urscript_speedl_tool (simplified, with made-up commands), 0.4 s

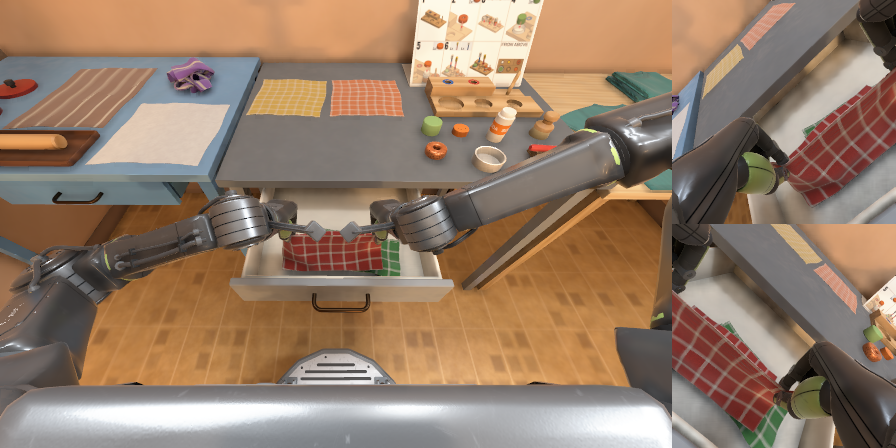R 93 472 298, 0 100 0, -15 0 99, 0, tips 14 41 125, 17 50 125, 6 45 63, -10 43 56, -22 42 51. L -103 471 298, 0 100 -1, -14 -1 -99, 0, tips 8 -46 123, 17 -50 125, 6 -45 63, -10 -43 56, -22 -42 51. Base. Head 0 54. Camera 1303, 0 81 58, 100 0 0

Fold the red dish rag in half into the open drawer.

right: speedl(in_tool([0.000, 0.020, 0.011, 0.00, 0.00, 0.00]), a=5)
right: rq_move(255)
right: set_thumb([0.000, 0.000, 0.000])
right: set_index([0.000, 0.000, 0.000])
right: set_middle([0.000, 0.000, 0.000])
right: set_ring([0.000, 0.000, 0.000])
right: set_little([0.000, 0.000, 0.000])
left: speedl(in_tool([-0.006, -0.023, 0.013, 0.00, 0.00, 0.00]), a=5)
left: rq_move(254)
left: set_thumb([0.000, 0.000, 0.000])
left: set_index([0.000, 0.000, 0.000])
left: set_middle([0.000, 0.000, 0.000])
left: set_ring([0.000, 0.000, 0.000])
left: set_little([0.000, 0.000, 0.000])
set_base([0.000, 0.000, 0.000])
set_head([0.00, 0.00])
